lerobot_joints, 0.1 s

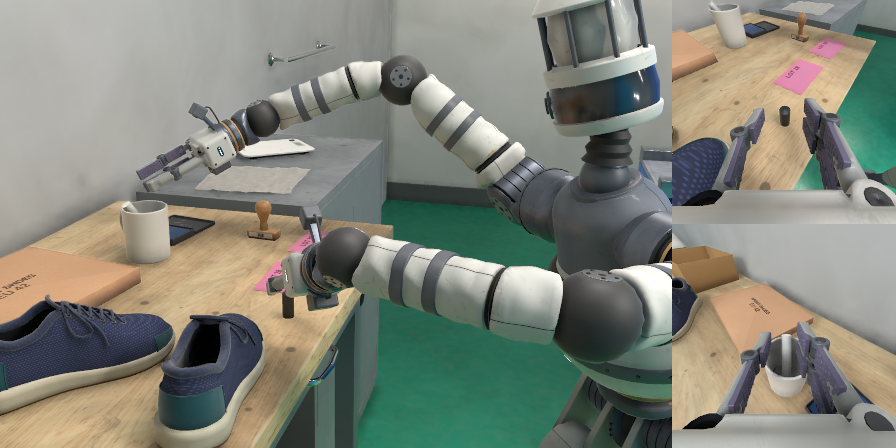R joints 162 31 -13 69 64 -31 86, 646 -449 1047, 91 16 -39, 17 -98 1, 33. L joints 118 22 86 76 -37 -47 126, 496 -95 968, 1 -87 -50, -100 -1 -1, 50. Torso joints 398. Camera 764 806 1376, -33 -89 -32, -94 34 0
{"right_j1.pos": 162.5, "right_j2.pos": 30.9, "right_j3.pos": -13.0, "right_j4.pos": 68.6, "right_j5.pos": 64.2, "right_j6.pos": -30.7, "right_j7.pos": 85.5, "right_grip.pos": 27, "left_j1.pos": 117.7, "left_j2.pos": 22.1, "left_j3.pos": 86.2, "left_j4.pos": 75.7, "left_j5.pos": -37.3, "left_j6.pos": -46.6, "left_j7.pos": 125.5, "left_grip.pos": 42, "t1.pos": 398.4}

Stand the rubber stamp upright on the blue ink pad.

{"right_j1.pos": 170.4, "right_j2.pos": 25.2, "right_j3.pos": -24.4, "right_j4.pos": 79.8, "right_j5.pos": 68.5, "right_j6.pos": -33.7, "right_j7.pos": 84.0, "right_grip.pos": 27, "left_j1.pos": 119.8, "left_j2.pos": 25.1, "left_j3.pos": 88.0, "left_j4.pos": 76.1, "left_j5.pos": -36.8, "left_j6.pos": -50.6, "left_j7.pos": 126.6, "left_grip.pos": 41, "t1.pos": 398.4}
